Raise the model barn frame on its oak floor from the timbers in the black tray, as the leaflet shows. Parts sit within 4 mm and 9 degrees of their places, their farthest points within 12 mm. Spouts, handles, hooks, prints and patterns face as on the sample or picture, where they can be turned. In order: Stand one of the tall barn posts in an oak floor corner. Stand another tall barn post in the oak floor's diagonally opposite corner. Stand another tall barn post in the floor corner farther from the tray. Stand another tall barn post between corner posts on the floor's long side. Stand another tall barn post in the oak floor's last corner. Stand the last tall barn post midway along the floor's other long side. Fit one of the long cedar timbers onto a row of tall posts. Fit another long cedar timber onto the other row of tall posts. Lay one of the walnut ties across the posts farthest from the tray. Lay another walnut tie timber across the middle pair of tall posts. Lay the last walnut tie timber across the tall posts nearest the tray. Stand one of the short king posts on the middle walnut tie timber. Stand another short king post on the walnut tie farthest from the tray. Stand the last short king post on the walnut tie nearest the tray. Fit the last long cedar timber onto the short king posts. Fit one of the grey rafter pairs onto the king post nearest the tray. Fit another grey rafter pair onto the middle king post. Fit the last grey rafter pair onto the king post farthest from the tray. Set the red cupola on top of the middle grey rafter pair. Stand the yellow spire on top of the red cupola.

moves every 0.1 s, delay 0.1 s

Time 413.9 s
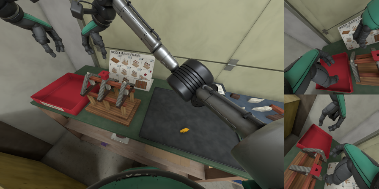C546 R448545354494600508411491545062t515508624i524585625m506586626r490540566l479539559e531542300 L408541349500600500508500400036t515479625i523427626m506428625r490460567l478461559e379536258

R546499497489504506500t500512500i500488500m500488500e545508508
R556503496486504507500t500511500i500488500m500488500e547517504
R561507495484504508500t500501500i500499500m500499500e550523499
R561512494483504508500t501507499i500496499m500496499r500500499e549526494
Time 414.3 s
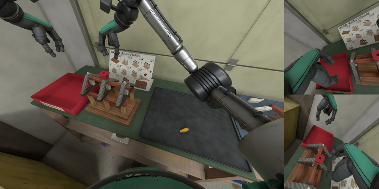C546 R467545352486599493414491551039t515520625i524574626m506574626r490540566l479539559e547546303 L408541349500600500508500400036t515479625i523427626m506428625r490460567l478461559e379536258

R559515493484504508500t500501500i500497500m500497500r499500500
R558519493484504508500i500498500m500497500
R557522493485504507500t500510498i499494499m500494498r500500499l500500499
R557524492486505507500t500502500i500498500m500499500r501500500l500500501
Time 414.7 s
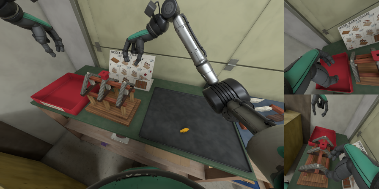C546 R490552348473593474419493558035t515522625i524572625m506572625r490540566l479539559e566557299 L408541349500600500508500400036t515479625i523427626m506428625r490460567l478461559e379536258

R555527490488506505500t500507499i500496500m500496499r500500499l500500499
R553529488490506503500t500496501i500501501m500501501r500500501l500500501
R550532485492507501500i500501500
R548534483495508499500
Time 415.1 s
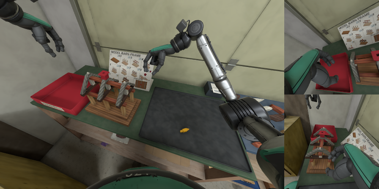C546 R511562343465586463424497565028t515526624i524569625m506569625r490540566l479539559e581568289 L408541349500600500508500400036t515479625i523427626m506428625r490460567l478461559e379536258

R545536481497509497500
R542536479500509495500
R539538477502510492500
R536540475504511490500
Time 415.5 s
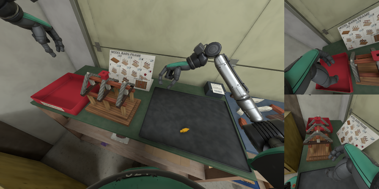C546 R529577335464587466433502575031t515524624i524570625m506570625r490540566l478539560e597575272 L408541349500600500508500400036t515479625i523427626m506428625r490460567l478461559e379536258

R533542474506512489500
R532543473507512488500
R531543472507512487500
R530544472507511487500
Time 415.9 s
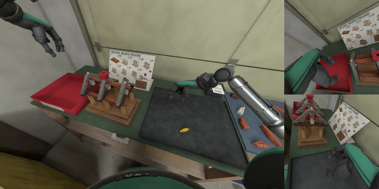C546 R543595325474594480448504585031t515524624i524570625m506570625r490540566l478539560e611575250 L408541349500600500508500400036t515479625i523427626m506428625r490460567l478461559e379536258

R528545472507511487500e508497445
R528546473507512487500e498504444
R528546473507512487500e491508444
R528545473507511488500
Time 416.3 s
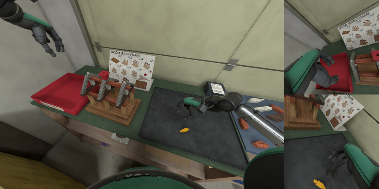C546 R555613315488599493463502593032t515524624i524570625m506570625r490540566l478539560e615573227 L408541349500600500508500400036t515479625i523427626m506428625r490460567l478461559e379536258

R523539477505509490500
R516528484503506493500
R508516492501503496500
hold
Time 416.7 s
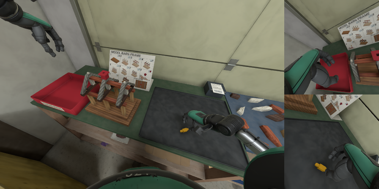C546 R564626308500600501473499596032t515524624i524570625m506570625r490540566l478539560e609575209 L408541349500600500508500400036t515479625i523427626m506428625r490460567l478461559e379536259

R500501499500501499500
R500500500
hold
R500501500
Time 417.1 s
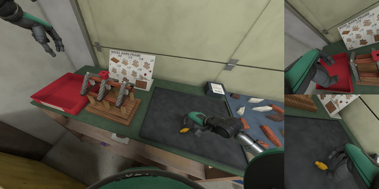C546 R564627307501600501474499597032t515524624i524570625m506570625r490540566l478539560e608576207 L408541349500600500508500400036t515479625i523427626m506428625r490460567l478461559e379536258

R499505499
R498510498
R498515498500500501500
R498516498
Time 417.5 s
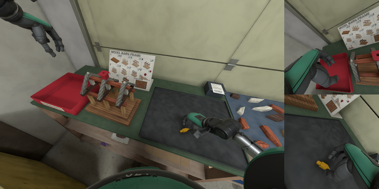C546 R564630307501600501474499597032t515524624i524570625m506570625r490540566l478539560e608576207 L408541349500600500508500400036t515479625i523427626m506428625r490460567l478461559e379536258

R498516499
R499514499
R500511500
R500507500
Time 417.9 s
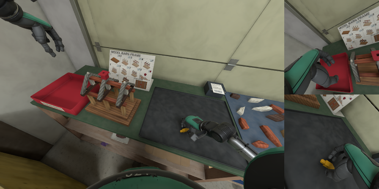C546 R563636306500600501474499597032t515524624i524570625m506570625r490540566l478539560e606578207 L408541349500600500508500400036t515479625i523427626m506428625r490460567l478461559e379536259

R500503500
R500501500
R500500500499500500500
hold
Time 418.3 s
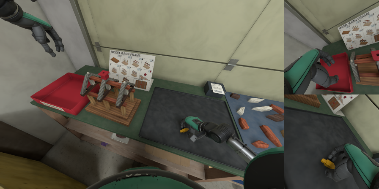C546 R563638307500600501474499597032t515524624i524570625m506570625r490540566l478539560e606579207 L408541349500600500508500400036t515479625i523427626m506428625r490460567l478461559e379536259

hold
Rt501508500i498494500m498493500
Rt501512500m497494501
Rt501512500m498494501
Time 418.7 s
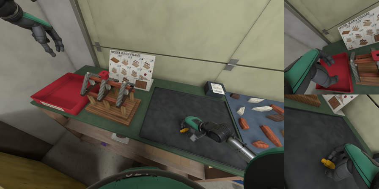C546 R563638306500600500474500597025t516527625i523567625m505567625r490540566l478539560e606579207 L408541349500600500508500400036t515479625i523427626m506428625r490460567l478461559e379536259

Rt500510500i499494500m499493500
Ri499494500
Rt500508499m500493498
Rt500513497i500494500m501490497
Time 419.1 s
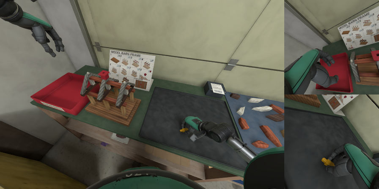C546 R563638307500600500474500597013t516535626i521563626m504561627r490540566l478539560e606579207 L408541349500600500508500400036t515479625i523427626m506428625r490460567l478461559e379536259

Rt500517495m501489496
Rm501489495
Rt498517494i500492498
Rt497517494
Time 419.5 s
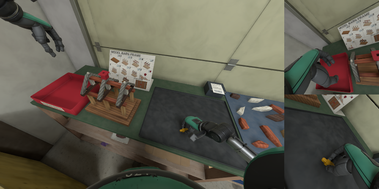C546 R563638307500600500474500597011t516535626i522562627m504560627r490540566l478539560e606579207 L408541349500600500508500400036t515479625i523427626m506428625r490460567l478461559e379536259

hold
R500499500
R500494500
R501487500
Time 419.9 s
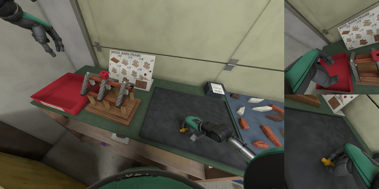C546 R563637306500600500474500597011t515535626i522562627m504560626r490540566l478539560e606579207 L408541349500600500508500400036t515479625i523427626m506428625r490460567l478461559e379536259

R500478500
R499472502500498500500
R489469509499493500500
R478468517497487499500
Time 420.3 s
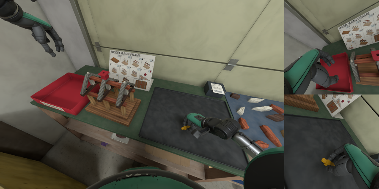C546 R563628307500600500472500596011t515535626i522562627m504560626r490540566l478539560e608576208 L408541349500600500508500400036t515479625i523427626m506428625r490460567l478461559e379536259

R470467523496483498500
R467468526495481498500
R466467526495480499500e499502564
R465466526495479499500e486510562
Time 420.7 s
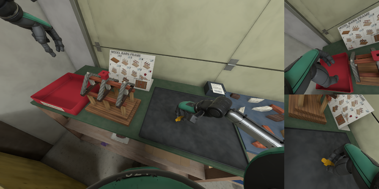C546 R551615316504600495451507587011t515535626i522562627m504560626r490540566l478539560e614574229 L408541349500600500508500400036t515479625i523427626m506428625r490460567l478461559e379536258

R462464526496478499500e477513563
R462463527496478499500e470510566
R461463527496478499500e464506565
R461462527496478499500e459499563
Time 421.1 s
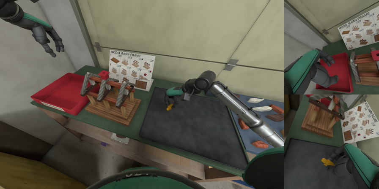C546 R536601326508599489427513567011t515535626i522562627m504560626r490540566l478539560e606578255 L408541349500600500508500400036t515479625i523427626m506428625r490460567l478461559e379536259

R460462525498479498500
R459463523501480496500
R458464520505482495500
R457465518508484494500
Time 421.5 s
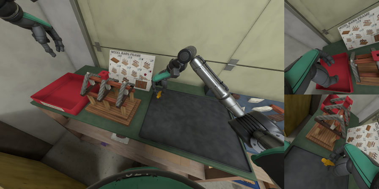C546 R520587336516598491412519543011t515535626i522562627m504560626r490540566l478539560e589575279 L408541349500600500508500400036t515479625i523427626m506428625r490460567l478461559e379536258

R455467516512486494500
R453469513517487493500
R452471510521489492500
R453474507525491492500
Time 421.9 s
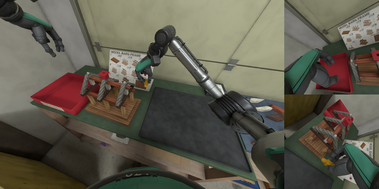C546 R502574344526596513407522528011t515535626i522562627m504560626r490540566l478539560e573566293 L408541349500600500508500400036t515479625i523427626m506428625r490460567l478461559e379536258

R455477505527494492500
R458480503528495493500
R460483502528496493500
R461487501528496494500
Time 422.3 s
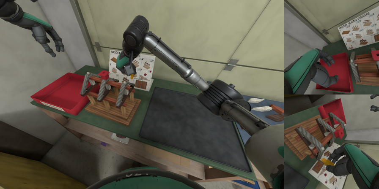C546 R484564347534580549407522528011t515535626i522562627m504560626r490540566l478539560e562559299 L408541349500600500508500400036t515479625i523427626m506428625r490460567l478461559e379536259

R461490501528497494500
R461491502528497494500
R461494502528496493500
R462497502528496493500
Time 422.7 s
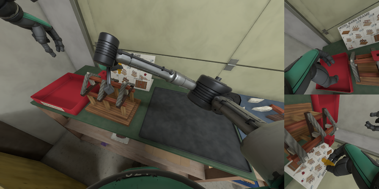C546 R468559349538552577408519533011t515535626i522562627m504560626r490540566l478539560e552555301 L408541349500600500508500400036t515479625i523427626m506428625r490460567l478461559e379536259

R462501503528497493500
R462505503528497494500
R467508502524496494500
R475509502519497495500
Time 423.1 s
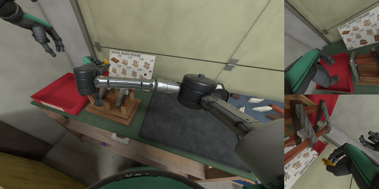C546 R453558351538514591408516536011t515535626i522562627m504560626r490540566l478539560e541553301 L408541349500600500508500400036t515479625i523427626m506428625r490460567l478461559e379536259

R486506502511498497500
R495503501
hold
R501500500500500501500
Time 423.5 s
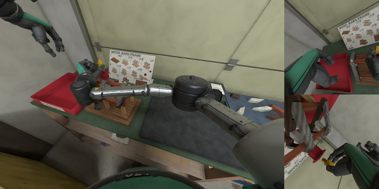C546 R447560352536500593408515535011t515535626i522562627m504560626r490540566l478539560e535553299 L408541349500600500508500400036t515479625i523427626m506428625r490460567l478461559e379536258

hold
hold
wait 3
R501501500
hold
